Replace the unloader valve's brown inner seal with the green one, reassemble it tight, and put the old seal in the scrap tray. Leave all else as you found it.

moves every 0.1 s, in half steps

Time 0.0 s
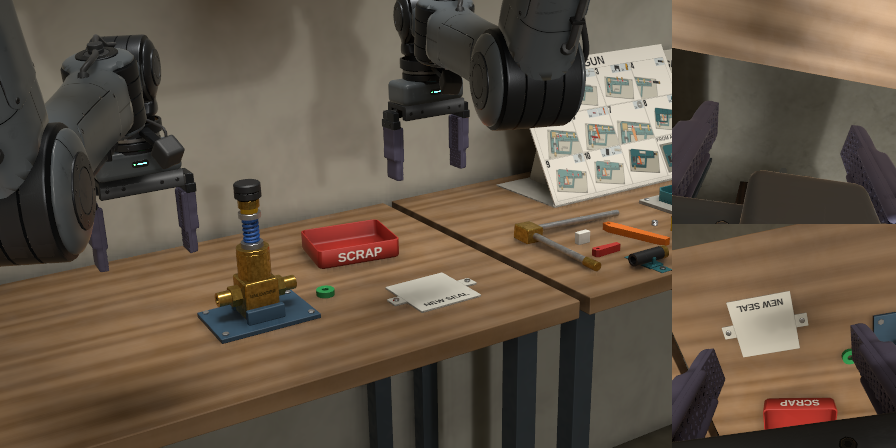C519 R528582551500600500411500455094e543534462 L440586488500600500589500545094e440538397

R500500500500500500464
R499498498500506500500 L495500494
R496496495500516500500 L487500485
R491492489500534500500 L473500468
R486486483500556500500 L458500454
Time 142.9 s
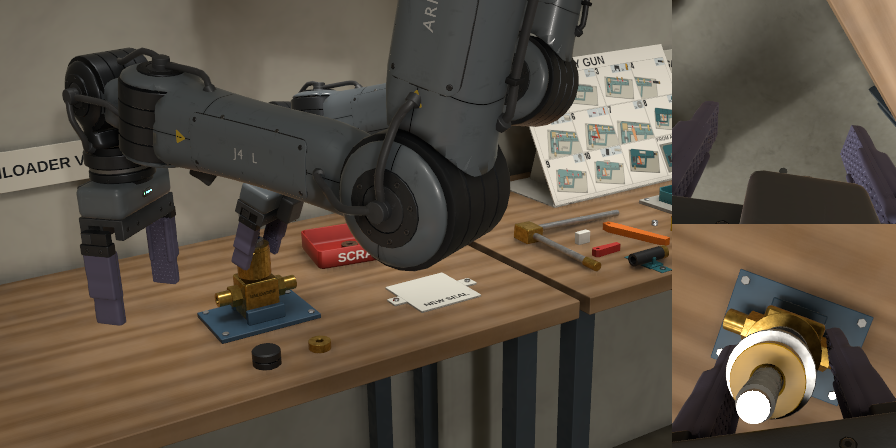C519 R463613556469593520554500584061e549540490 L444586457500600500535500594094e512541398

hold
hold
hold
R500500500500476500500e511502509
R498500501500448500500
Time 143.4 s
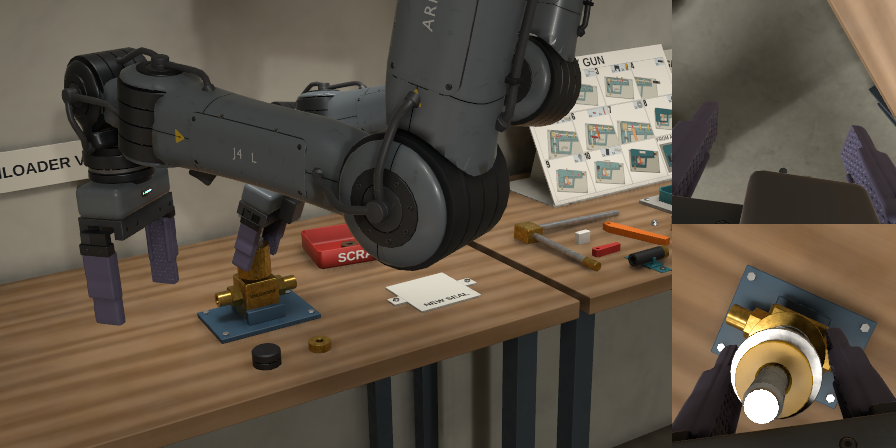C519 R463613555467593516543500590061e549541491 L444585457500600500535500594094e512541398

R502500506500420500500
R500498506498398501500
R501498504498388501500e462494560
R500500503498386501500
R498500504500386500500
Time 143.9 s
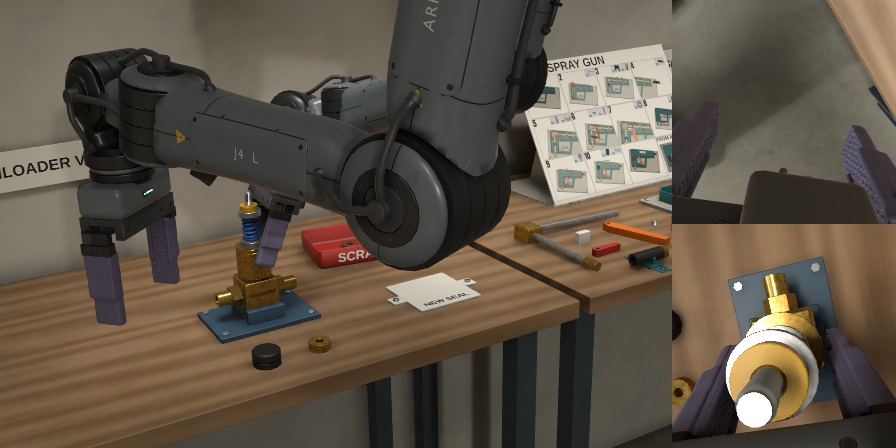C519 R463614556468593482450500587061e543539504 L444586457500600500535500594094e512541398

R495498504498386501500
R495496504497386500500
R497496503499386498500
R496498501500388500500
R497500500500388500500
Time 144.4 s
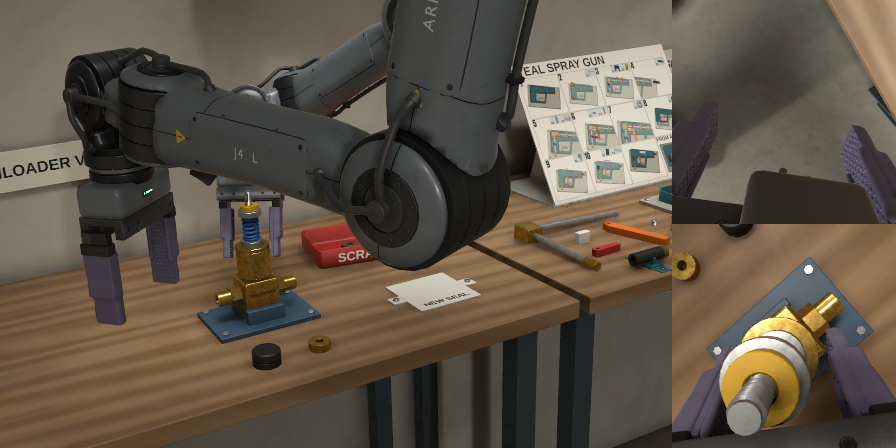C519 R462613557501593463400500497061e527526533 L444586457500600500535500594094e512541398

R498498501500394500500
R500500500499400498500
R502502499499400498500e441450493
R500500497500396500500e470496462
R500502494500392500500e489520454
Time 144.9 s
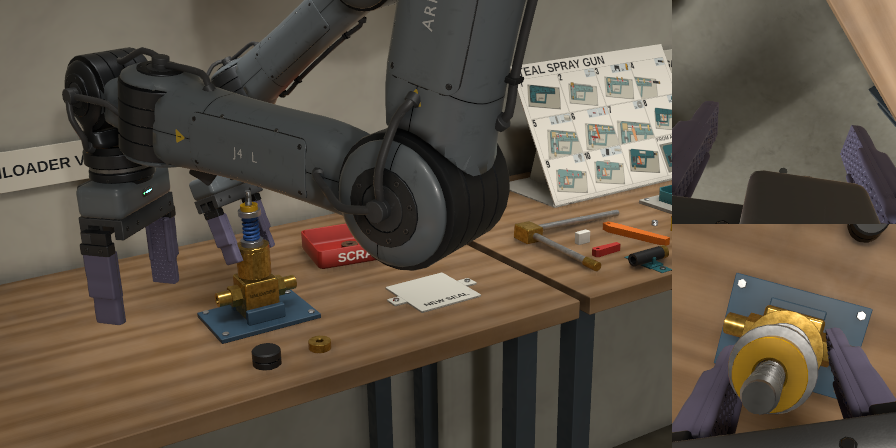C519 R462613557532593480447500415061e511511537 L444586457500600500535500594094e512541398

R499502493500388500500
R498500494500386500500
R499500496500388500500
R502502496500388500500
R502502496500388500500
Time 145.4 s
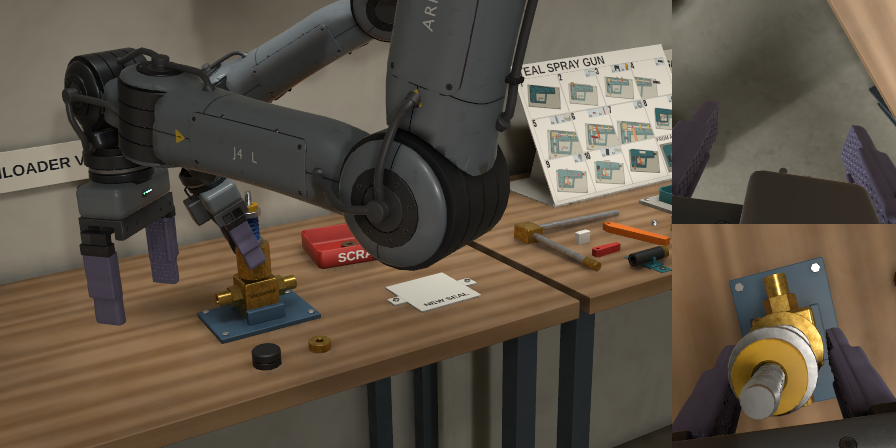C519 R461613556532593519549500413061e516519532 L444586457500600500535500594094e512541398

R503500497500388500500
R503500497500388500500
R503500500500390500500
R502500499500390500500
R503502500500390500500
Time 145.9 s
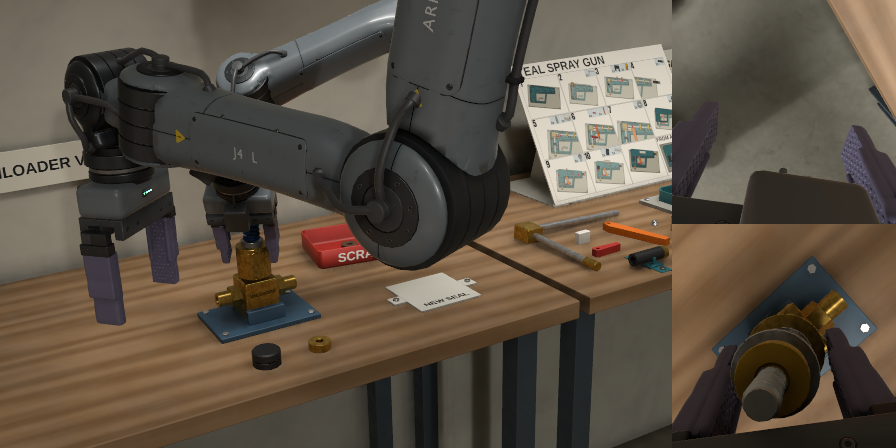C519 R462613555499593538600500501061e533522546 L444586457500600500535500594094e512541398

R504502499499388498500
R504500502499388498500
R500498503498388501500
R498498504498404501500
R497496505500426503460
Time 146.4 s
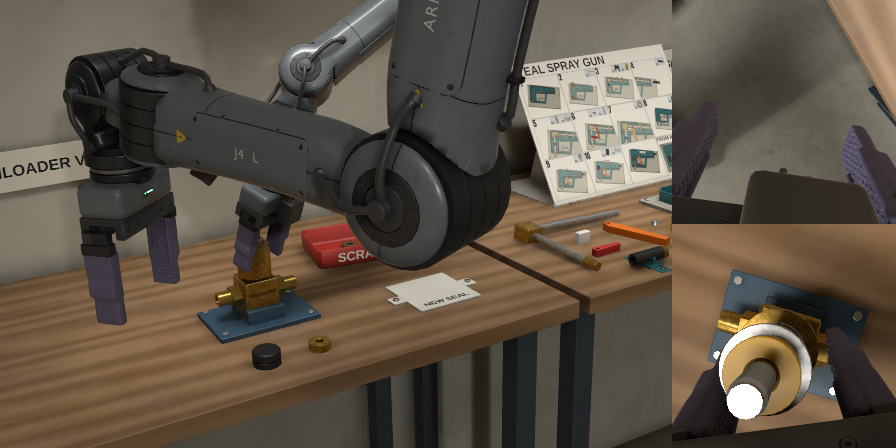C519 R464614555470593520554499584061e545508566 L444586457500600500535500594094e512541398

R494496502500454503460
R497498503498480501460
R496498501498494501460
R496498501500500500490
R496498501498500501490
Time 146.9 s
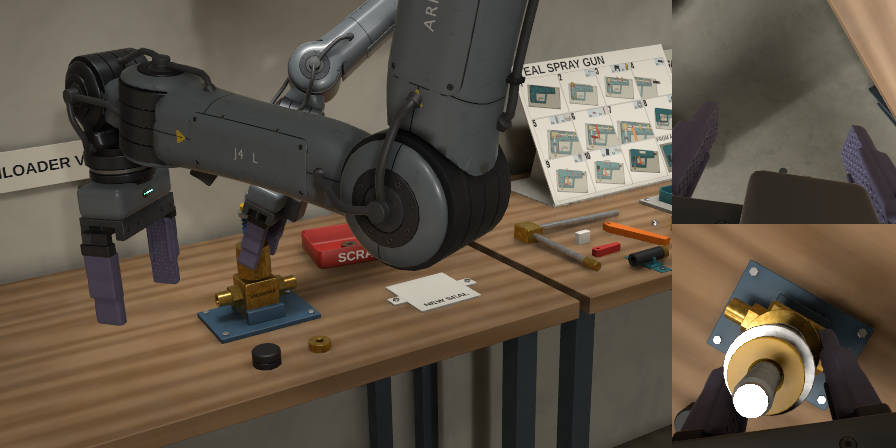C519 R464613555466593515540500592050e546505569 L444586457500600500535500594094e512541398

R496498501500500503490
hold
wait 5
Re490490504
Re484484506
R496498501500516500500
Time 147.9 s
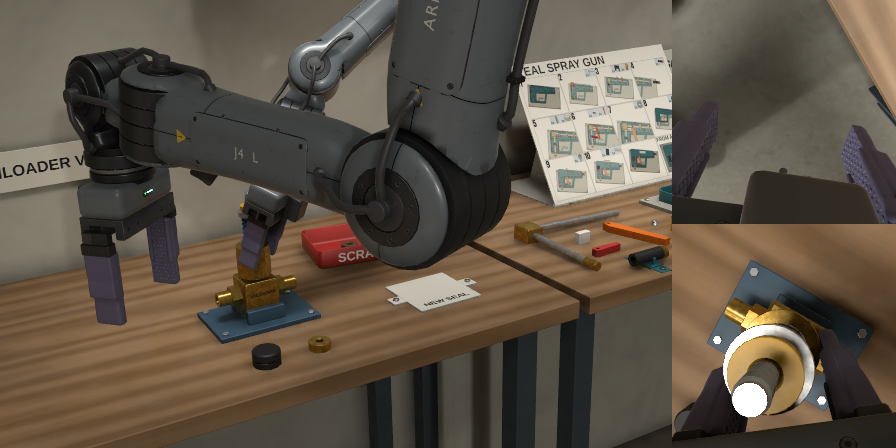C519 R464613555466593515540500592050e544503569 L444586457500600500535500594094e512541398

R496498501500538500500
R493500501500568500500
R493498501501596502500
R491498502501610502500
R491498502501612502500
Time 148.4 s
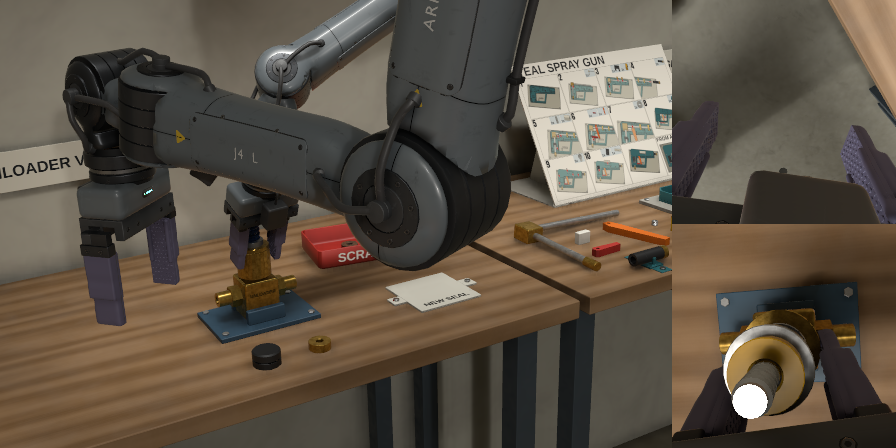C519 R463613555484593533590500544050e538513559 L444586457500600500535500594094e512541398

R491498505501612502500
R492498507501614502500
R494498508503614500500e431518417
R494498508503614500500
R497498508503614500500
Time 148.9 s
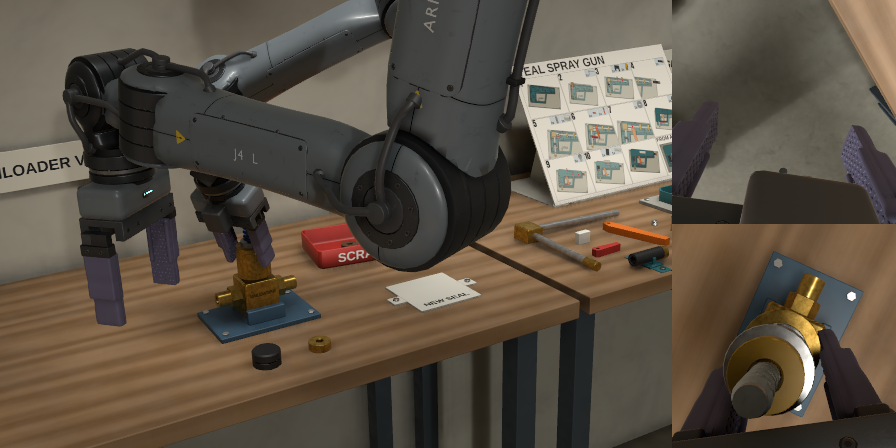C519 R462613555521593530582500443050e521520537 L444586457500600500535500594094e512541398

R499498508503614500500
R499498508502612499500
R500498506502612499500e468468496
R502498506502612499500e495490507
R504498505502612499500
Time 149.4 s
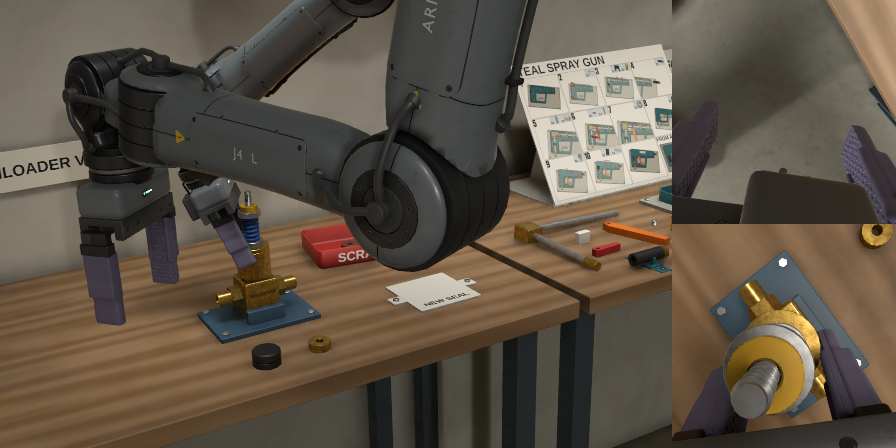C519 R461614556537593496489500401050e509511533 L444586457500600500535500594094e512541398

R504500502502614499500
R506500500499614498500e530510529
R504500499499612498500
R503500497499610498500
R502500496500612500500
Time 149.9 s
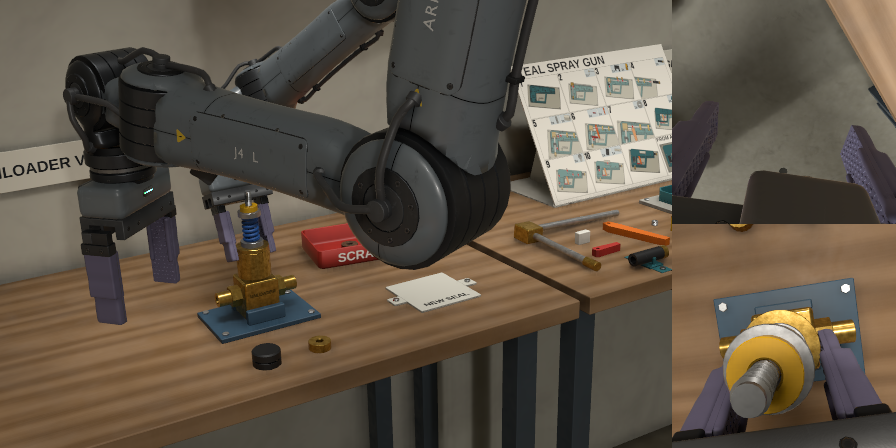C519 R462614557514593466407500462050e519518538 L444586457500600500535500594094e512541398

R502500496500614500500
R502500493500612500500
R502500493500612500500
R499500493500614500500
R499500493500614500500
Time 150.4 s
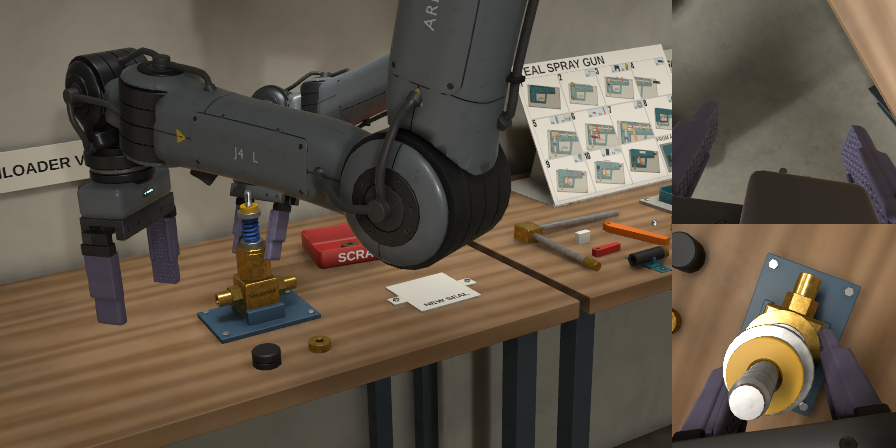C519 R463614557477593471422500563050e534536512 L444586457500600500535500594094e512541398

R498500491500612500500
R498500494498612501500e543516412
R498500494498614501500e557516440
R495500494500614500500e558512466
R493500495501598502500e537506481
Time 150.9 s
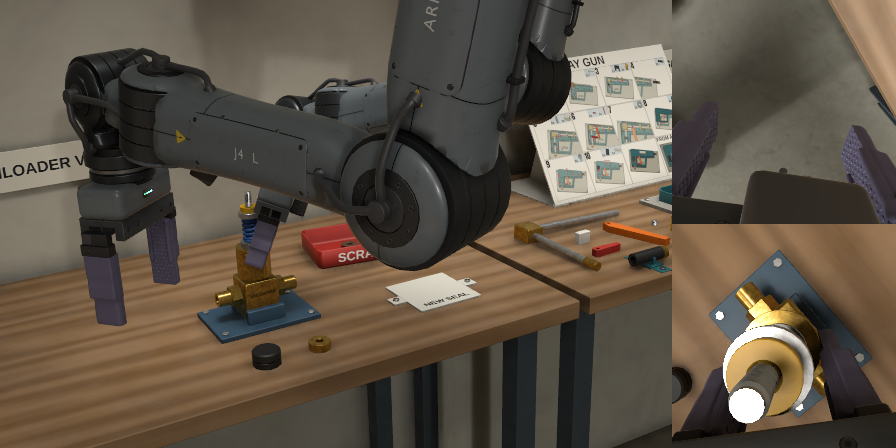C519 R464614556464593507518500598050e548540493 L444586457500600500535500594094e512541398

R495500497501574502511e515502490
R496500498501546502500e504502499
R494500500501520502500
hold
R499500498500500500500
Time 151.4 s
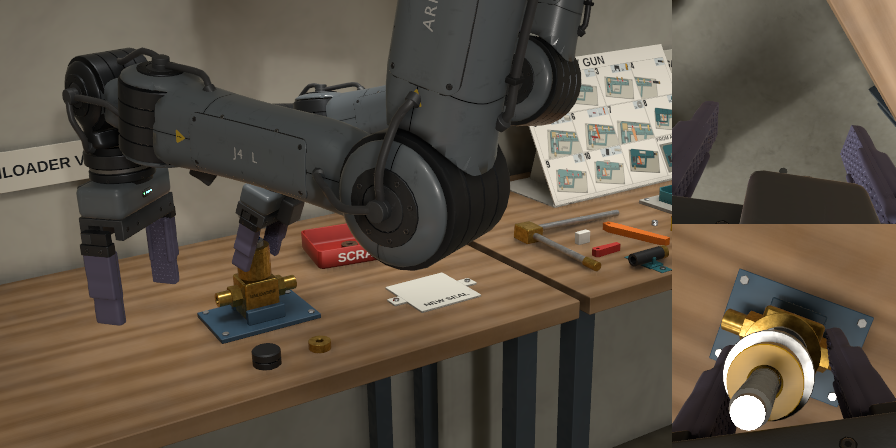C519 R463614556469593520554500584061e550541492 L444586457500600500535500594094e512541398

hold
hold
hold
hold
R500500500500476500500
R498500501500448500500
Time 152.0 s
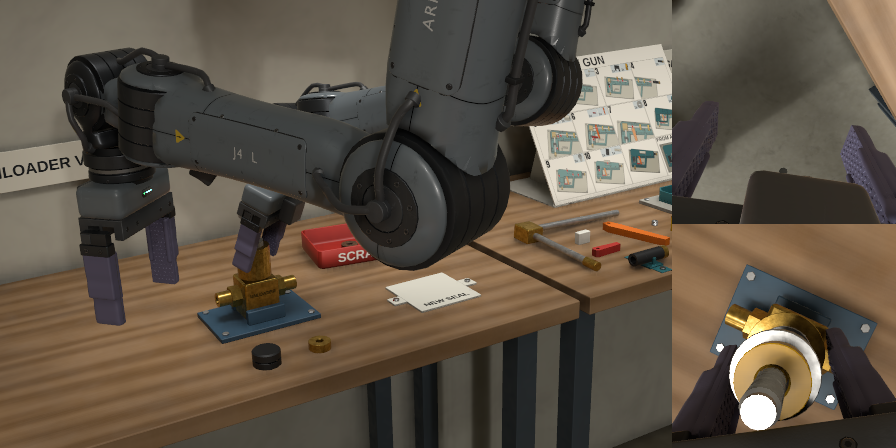C519 R463614555467593516543500590061e550541492 L444586457500600500535500594094e512541398

R501500504500420500500
R501498504498400501500e480498541
R501498504498390501500
R500498506498386501500
R497500503498386501500
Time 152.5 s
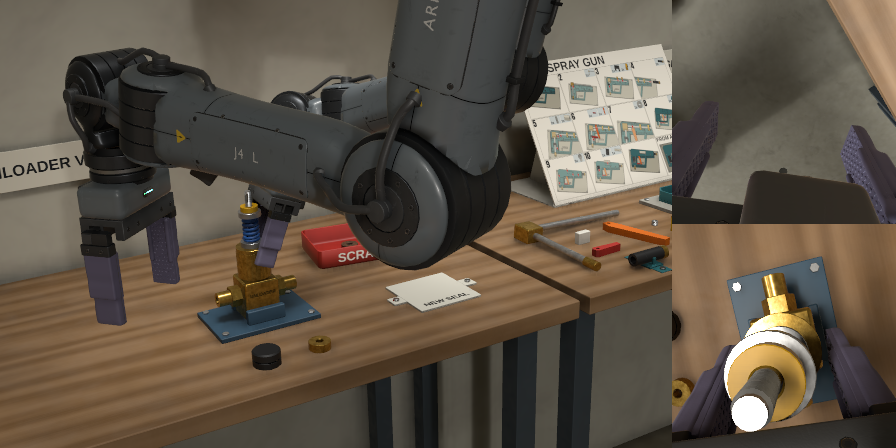C519 R463614557468593482450500587061e543539505 L444586457500600500535500594094e512541398

R497498503498386501500
R497498503499386498500e444454619
R494498502500386500500
R496498501500386500500
R497498500499388498500
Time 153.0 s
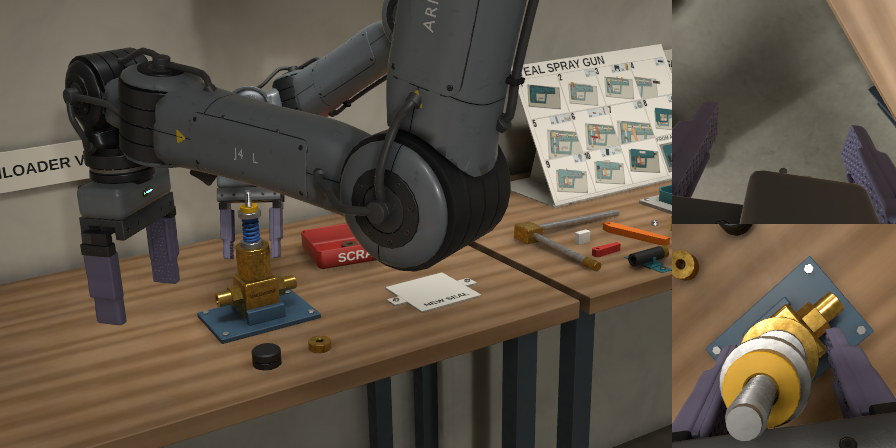C519 R462614556501593463400500497061e527526534 L444586457500600500535500594094e512541398

R498498501499396498500
R501498502499404498500
R503502497500406500500e450464485
R499502496500404500500e472498461
R498502494500398500500e482512455
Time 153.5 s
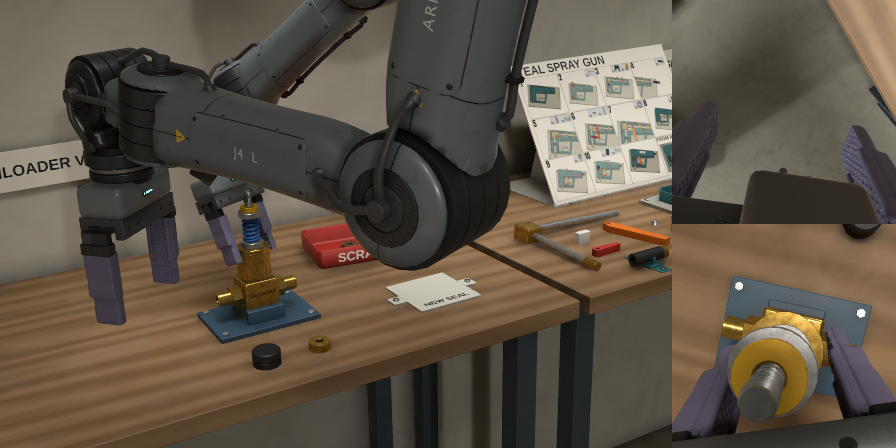C519 R462613557530593479442500418061e511511538 L444586457500600500535500594094e512541398

R496500493500392500500
R498502494500388500500
R500502497500388500500
R502500496500388500500
R503500495500388500500
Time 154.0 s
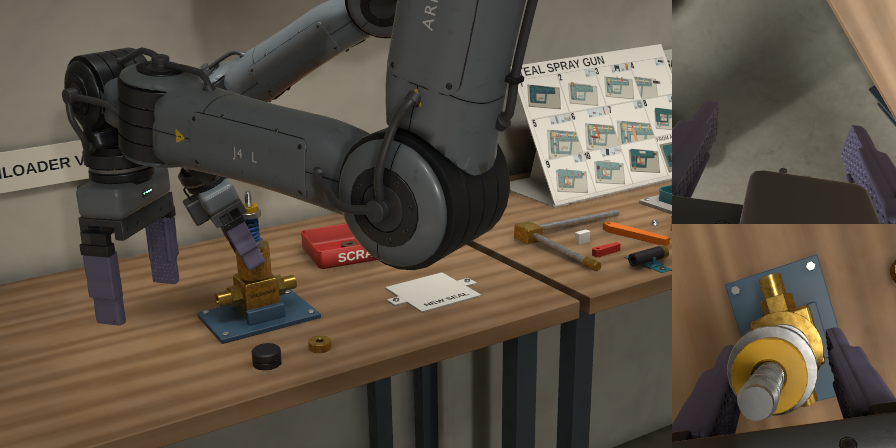C519 R461613556533593517544500410061e515517532 L444586457500600500535500594094e512541398

R502502496500388500500
R502500499500390500500
R503500500500390500500
R503500500500390500500
R504500499500388500500
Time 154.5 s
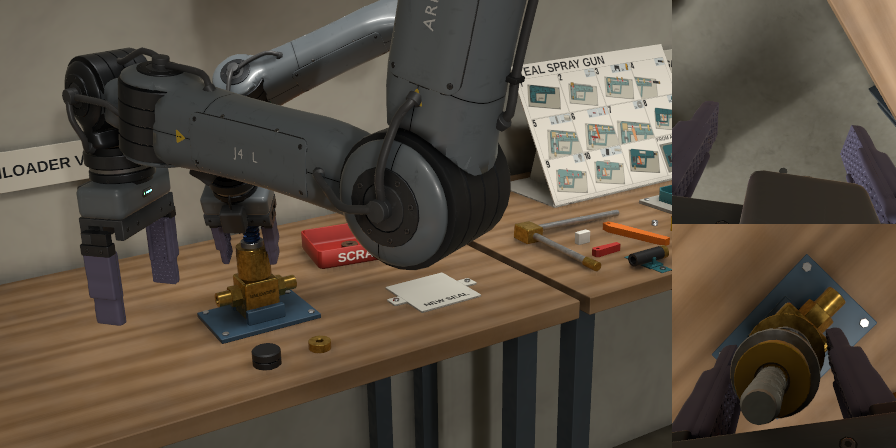C519 R462613555501593538600501495061e532522544 L444586457500600500535500594094e512541398

R504502499500388500500
R504502502499388498500
R500500503499390498500e544444576
R498498504498398501500
R497496503500418503500
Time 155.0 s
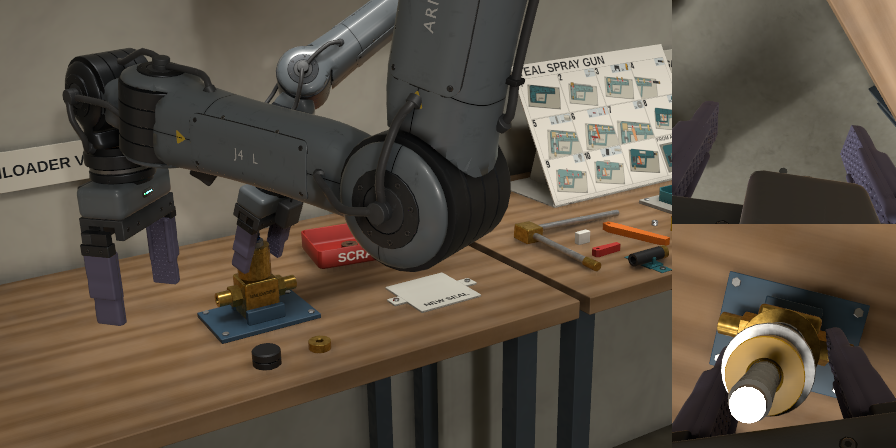C519 R464614555470593522557499582061e544509565 L444586457500600500535500594094e512541398

R495496504500446503460
R494498502498474501460
R497498503498492501460
hold
hold
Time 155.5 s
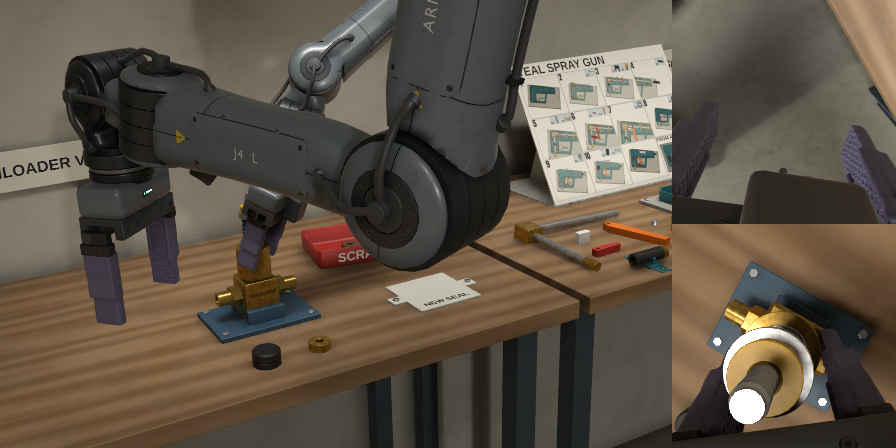C519 R464614556466593515541500591049e546505569 L444586457500600500535500594094e512541398

R497500500500500500460
R498500501500500500490
R498500501500500500490
R498500501500500500490
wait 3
Re491492502
R497500500e483484504
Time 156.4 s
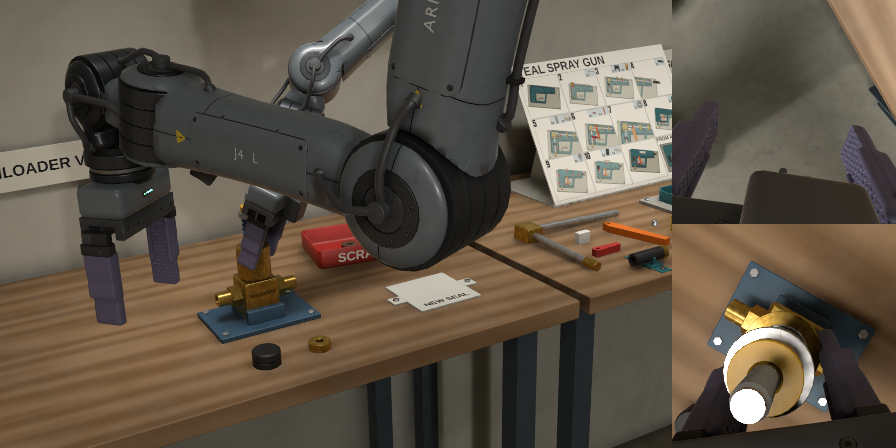C519 R464614556466593515541500591049e546505569 L444586457500600500535500594094e512541398

R497500500500502500500e483484504
R497500500500518500500e490502495
R497500500500542500500
R494500500500572500500
R494500500500596500500
